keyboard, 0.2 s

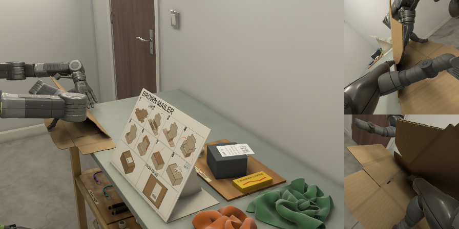R -479 753 1651, 0 100 0, 77 0 63, 96, tips 15 -36 106, 21 130 108, 4 132 107, -13 131 104, -31 124 84. L -439 738 1806, 10 96 -25, -38 27 89, 96, tips 122 -1 31, 20 -141 100, 4 -153 102, -17 -140 102, -39 -125 83. Base. Camera 1571, 0 39 92, 100 1 0

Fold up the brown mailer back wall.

L> d7 r4 w4 index 0 -2 -2
